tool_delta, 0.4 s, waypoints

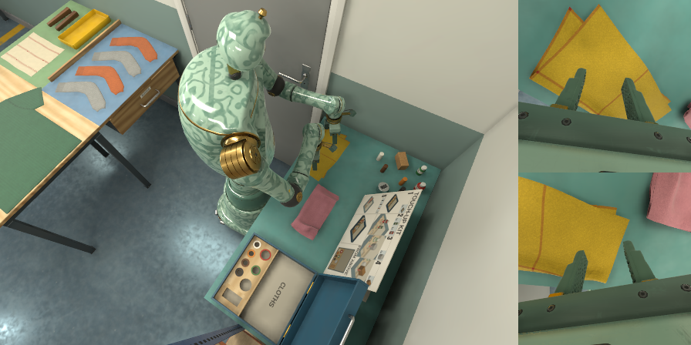R 193 1216 633, 13 98 -18, -16 -15 -97, 50. L 296 1217 772, 15 97 -17, -6 -16 -99, 50. Base. Camera 1288, -5 90 44, 100 6 0

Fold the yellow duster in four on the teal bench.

R525515515511481548500 L530517515512482540500 B500500500
